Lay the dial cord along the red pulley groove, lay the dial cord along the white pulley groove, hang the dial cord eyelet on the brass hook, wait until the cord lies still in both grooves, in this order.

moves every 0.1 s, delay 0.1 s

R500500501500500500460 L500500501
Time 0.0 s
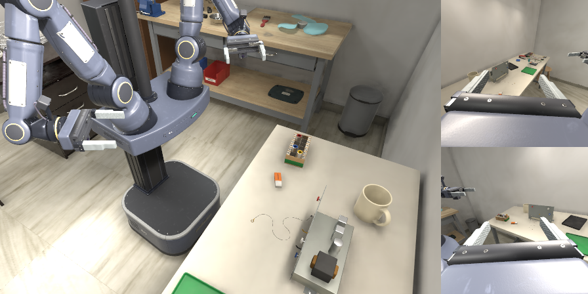C543 R429616391599507508508501400110e386545424 L516607469505507400400506495110e471544557

R501500495502498502460
R503501485504496504460
R508504474506493509500
R514510466509490514460
R520520465508488517460 L500499500
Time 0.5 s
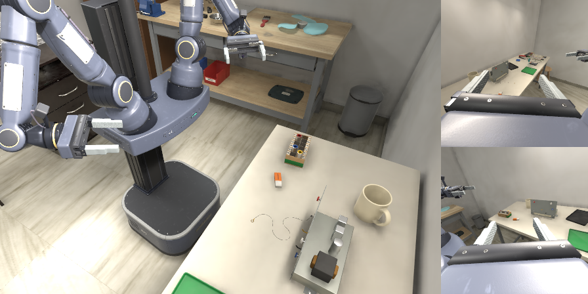C543 R431618383597516517516509402073e385547421 L516607469505507400400506495110e471544557

R524531472506487518460
R526538478503487519464
R526542480501488519500
R528541483498488519500
R531539485495486520500
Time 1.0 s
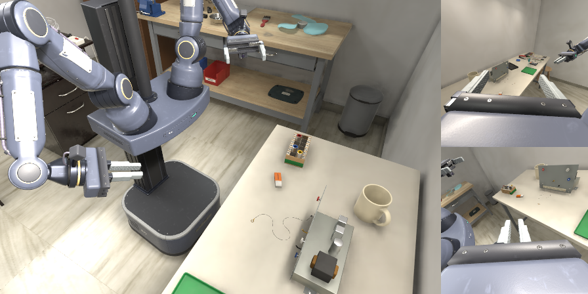C543 R444636369580544541533525409015e387556403 L516607469505507400400506495110e471544557

R535538487493485521500
R537537489491485520500
R538533491488484518500
R538531492487483516500
R539529493486483515500
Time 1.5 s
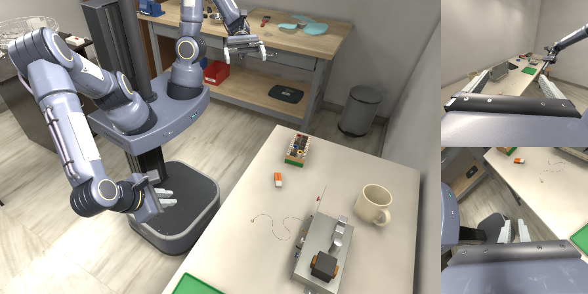C543 R464656362546574550549526417015e402565389 L516607468505507400400506495110e471544557

R540528495485483513500
R542527497483487511500
R544527499482492510500
R545526501482494508500
R544524504483493506500
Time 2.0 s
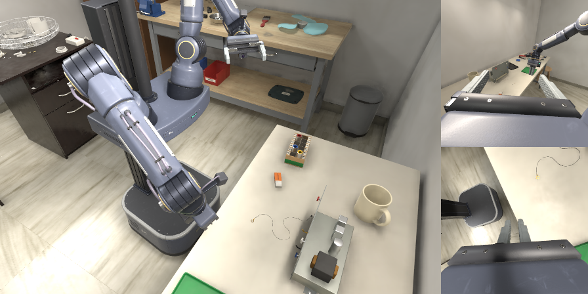C543 R486671360517593533563516424015e427573386 L516607469505507400400506495110e471544557

R543522506484490505500
R540519507485488504500
R538517509487487504500
R536515510488486504500
R530512509490487503500
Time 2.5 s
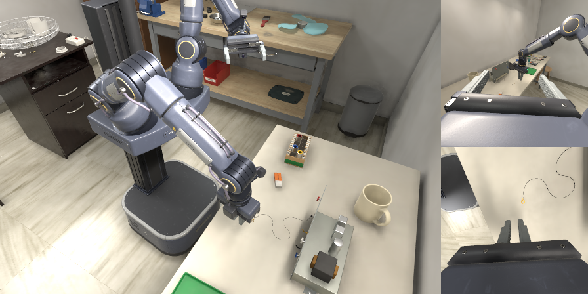C543 R509682364504599509577503436015e449580393 L516607469505507400400506495110e471544557

R525509509492488503500
R516505506495492502500e513510506
hold
R500500500
hold
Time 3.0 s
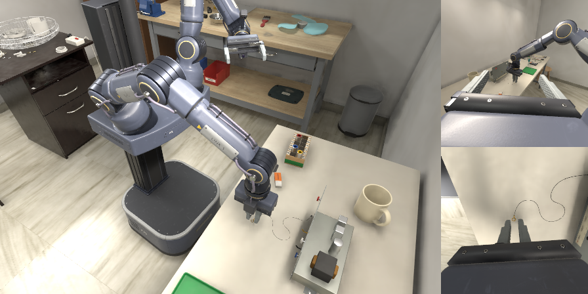C543 R518686367500600500586500448015e459586398 L516607469505507400400506495110e471544557

hold
hold
hold
R498499500
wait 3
R500500500500496500500
R500500500500491500500
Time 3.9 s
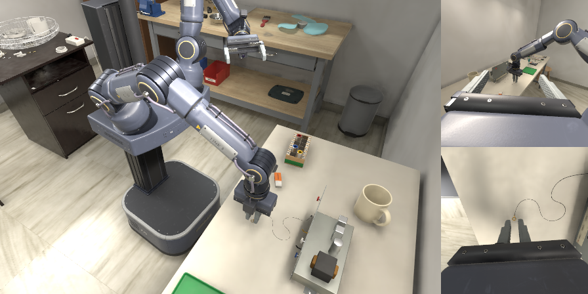C543 R518686366500600500586500448015e459585398 L516607469505507400400506495110e471544557

R500501500500489500500
R500502500500489500500
R500504500500489500500
R499504500500490500500
R499506500500493500500
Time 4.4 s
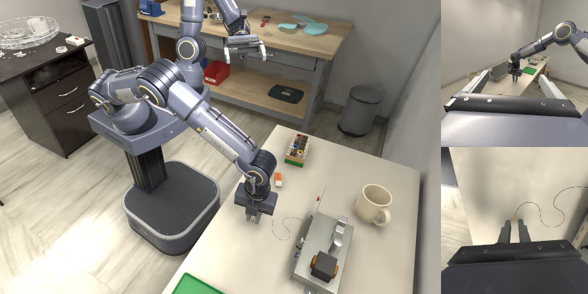C543 R518687366500600500594500465015e459587397 L516607469505507400400506495110e471544557

R499508500500496500500
R500506500
hold
hold
R500500501500500500494
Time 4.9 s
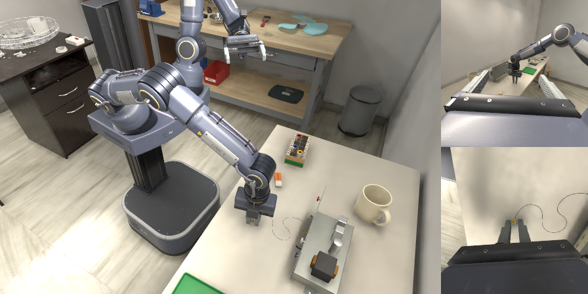C543 R518690366500600500596500472015e459589396 L516607469505507400400506495110e471543557

hold
R500500501500500499494
hold
R499500500500500500497
hold
R499500501500500500497
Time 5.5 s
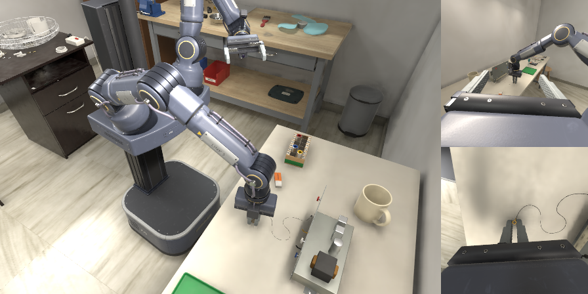C543 R518690366500600500596500472009e459589396 L516607469505507400400506495110e471544557

hold
R499500501500500500497
R499500500500500500497
R499494501500500500497
R499483501
R502469501499502499500
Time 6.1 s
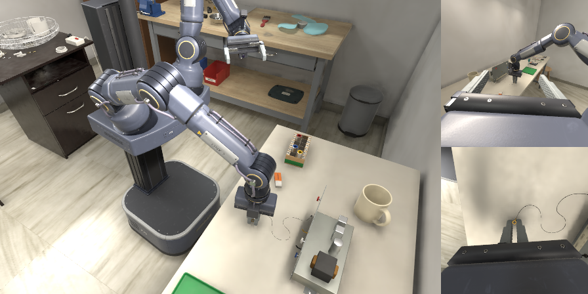C543 R518688366500600500596500472008e459588396 L517607469505507400400506495110e471544557

R505460502498505498500
R511457503497511495500
R518458504496517492500
R524460505496523489500
R528461506496527485500
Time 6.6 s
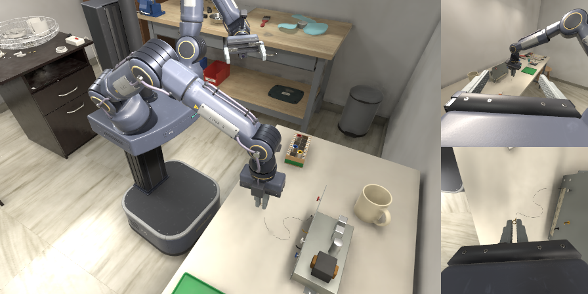C543 R525667367509599494588490453008e456577402 L516607469505507400400506495110e471544557

R530462506496530483500
R533463507498533480500
R536461507501534478497
R534459506504533477500
R533455505506532477500
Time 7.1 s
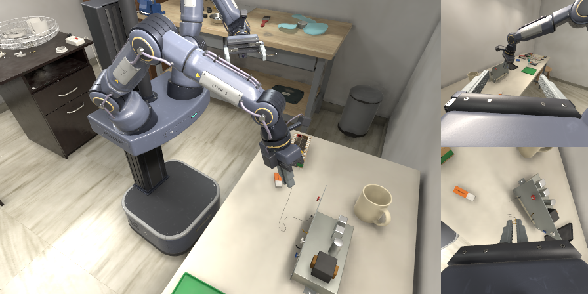C543 R542647371534592479540466415008e455567414 L516607469505507400400506495110e471544557

R529454504508529479500
R528452503510527480500
R527451503512526480500e503497510
R523450503512524481500e503498512
R517449501511520483500e505497517
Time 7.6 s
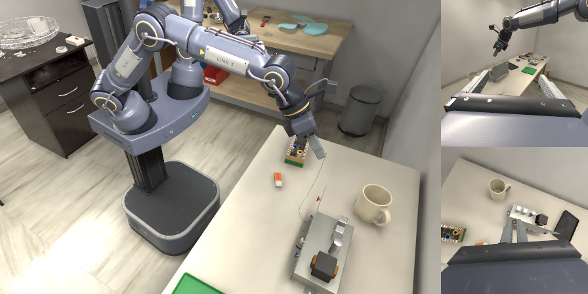C543 R558622373554579471480479404008e456563423 L517607469505507400400506495110e471543557

R511450501509515486500e506498520
R505453500507511489500e506498520
R501462499505507492500e505500516
R499471499502504495500e504501509
R498479498e503502504
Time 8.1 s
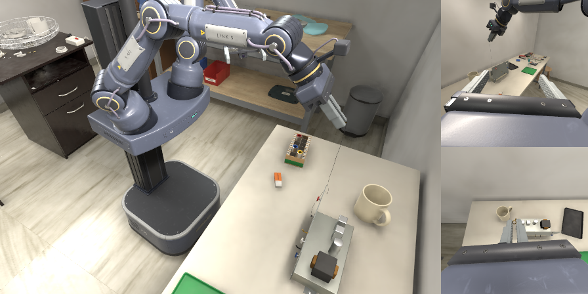C543 R563599373563571469456499410008e459562432 L516607469505507400400506495110e471543557

R498485498e503502501
R498491499500500500500e503502500
R498496500
hold
hold
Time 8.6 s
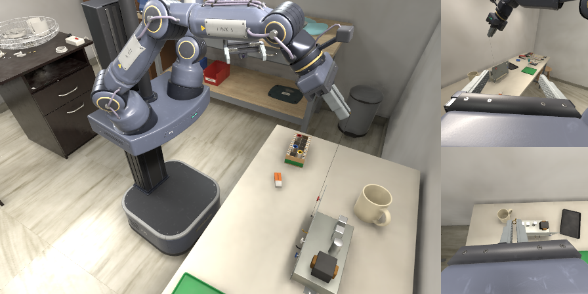C543 R562593372563571468455500411008e460562433 L517607469505507400400506495110e471544557

hold
R496498495500501500500
R494497490500502500500
R492498487500502500500
R491499487500502500500
R491498488500502499500
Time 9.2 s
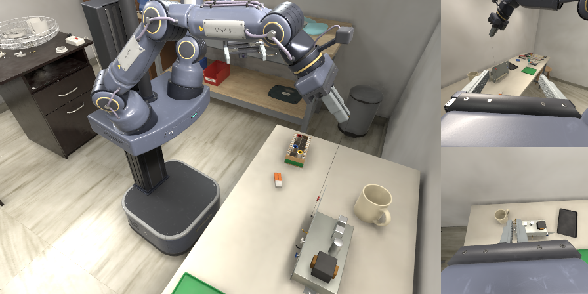C543 R560593368562571467453500412008e460563432 L517607469505507400400506495110e471544557

R491498488500503499500
R490499486500503500500
R490500484500503500500
R487502479500504500500
R483505474500505500500
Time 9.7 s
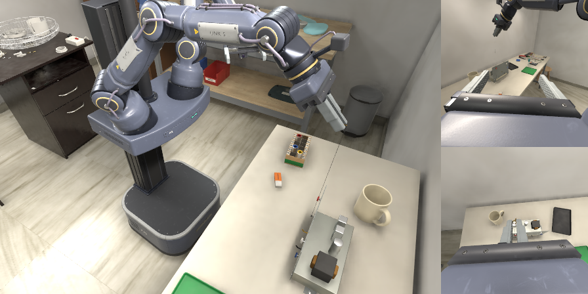C543 R556593361561571464449500414008e459562429 L517607469505507400400506495110e471544557

R478509466500506500500
R475514459499506500500
R474519457499504500500
R474524458
R475528461
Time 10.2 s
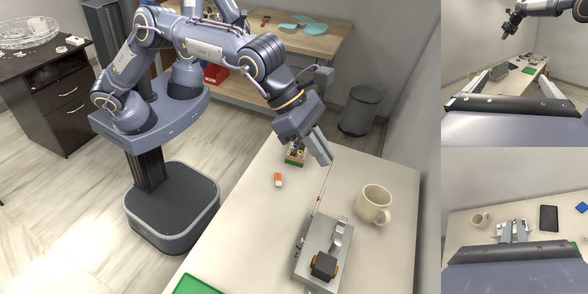C543 R545601341557571458441499419008e456563422 L516607469505507400400506495110e471544557

R476532463500499499500
R478535466500498499500
R479538468500498500500
R483541473500498500500
R484545475
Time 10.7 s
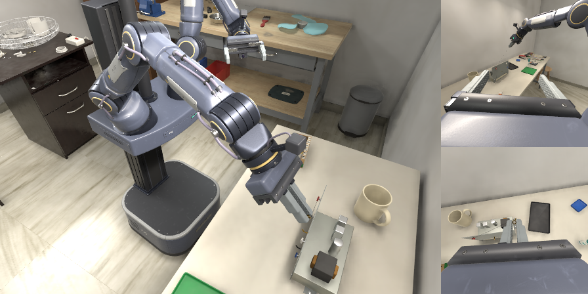C543 R534619322558571460443500418008e452568409 L516607469505507400400506495110e471544557

R487544480
R489543485
R492539489
R494536492
R496532495
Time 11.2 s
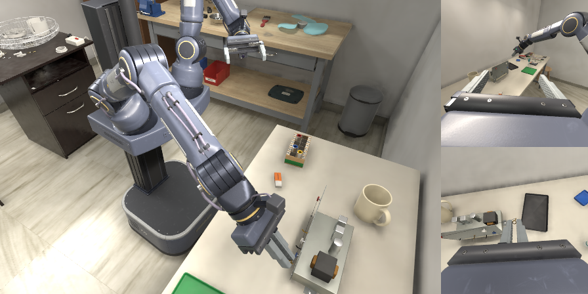C543 R528643313559571460444500417008e451576398 L516607469505507400400506495110e471544557

R497532497
R498534499
R499536502
R501531504
R502525506
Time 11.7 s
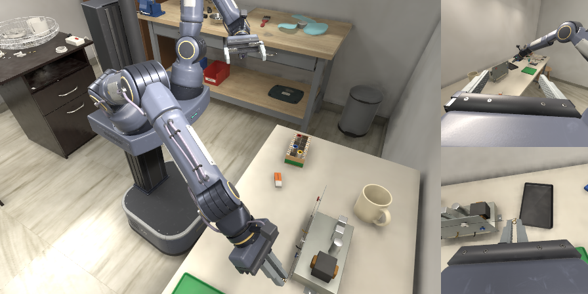C543 R527661312559571460444500417008e451584392 L516607469505507400400506495110e471544557

R501513504
hold
hold
hold
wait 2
R500498501
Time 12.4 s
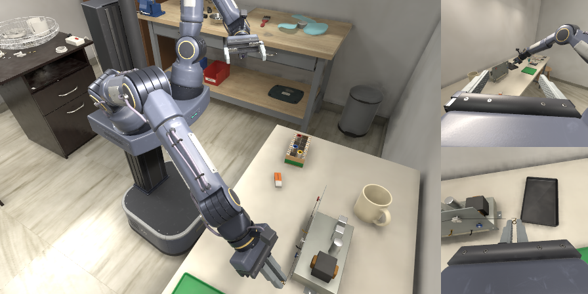C543 R528666313559571460444500417008e452587391 L516607469505507400400506495110e471544557

hold
hold
hold
R499506506500500499500
R498514513500500497500
R498522520500501496500
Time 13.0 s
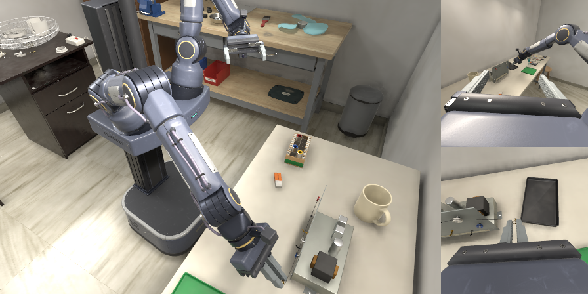C543 R528667314559570460444500417008e451587391 L516607469505507400400506495110e471544557

R499524525500501495500
R505523528500500494500
R511519528500500493500
R516515530500500493500
R518510532500500492500
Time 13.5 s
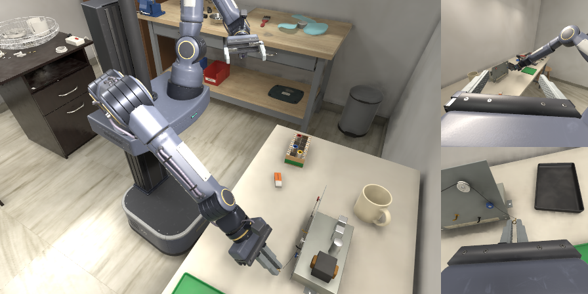C543 R530679326565564460443506418008e441591381 L516607469505507400400506495110e471544557

R521503532501499492500
R523499531501499492500
R523491530501500492500
R520487529501500492500
R516484524501499493500
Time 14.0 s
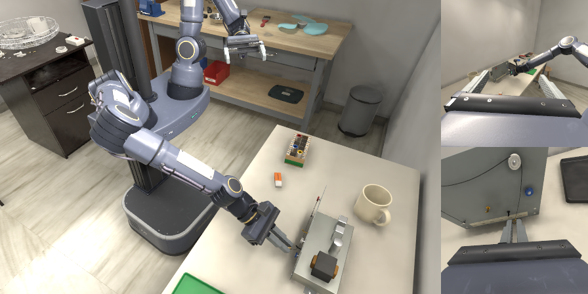C543 R541681342573555460445514418008e435603374 L516607469505507400400506495110e471544557

R510485517501499495500
R505491510
R501496504500500499500
hold
hold
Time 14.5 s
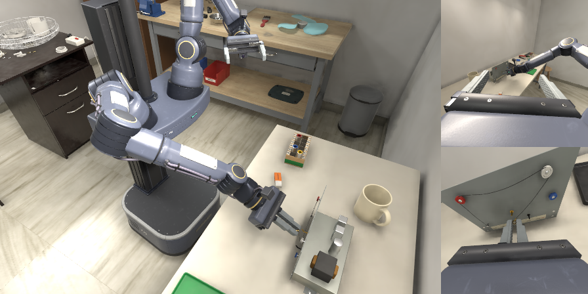C543 R546675350577550462447519418008e434605373 L516607469505507400400506495110e471544557

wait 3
R500500501
hold
hold
R499499500
hold
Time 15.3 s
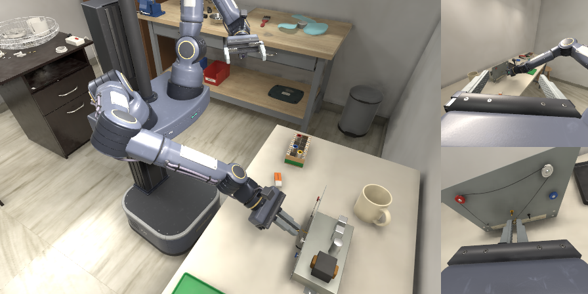C543 R547675350578550462447519418008e434605373 L516607469505507400400506495110e471544557

R500496500
R501490500
R502487500
R502487500
R503492500
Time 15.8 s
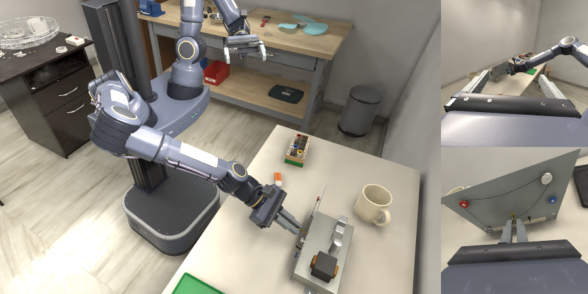C543 R547673350577550462447519418008e434602374 L516607469505507400400506495110e471544557

R502498499
R501501499
R501502499
R502502499
R502503499
